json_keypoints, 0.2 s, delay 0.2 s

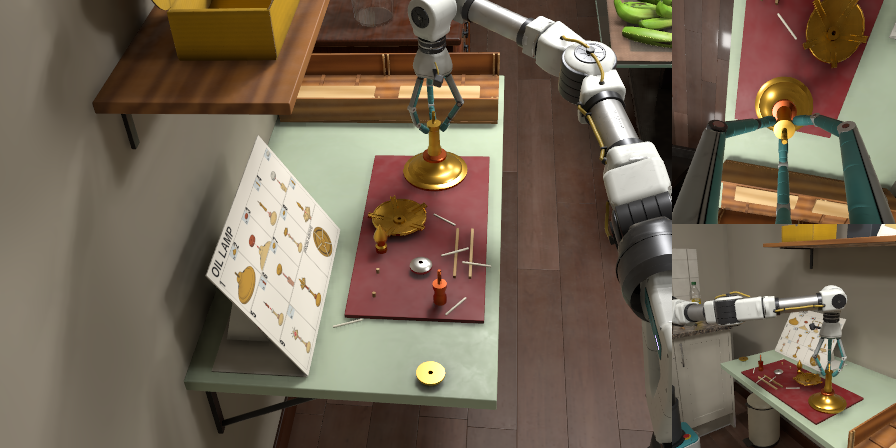R 404 -793 966, 0 -1 -100, 93 -37 1, 29, tips 0 -20 199, 18 11 199, -19 10 199. Base. Camera 384 891 2134, 12 -75 -65, -99 -8 -10
{"arm": {"points": [403.5, -791.4, 1085.6, 381.0, -784.1, 965.4, 426.8, -802.1, 965.8], "thumb": [0.0, -20.4, 199.0], "index": [18.5, 11.4, 199.4], "middle": [-18.8, 9.5, 199.5]}, "base": [0.0, 0.0, 0.000]}

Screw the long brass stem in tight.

{"arm": {"points": [403.0, -791.5, 1086.2, 377.0, -809.2, 966.4, 429.3, -778.1, 965.9], "thumb": [0.0, -25.9, 199.0], "index": [24.0, 13.5, 199.5], "middle": [-23.3, 13.9, 199.5]}, "base": [0.0, 0.1, 0.000]}
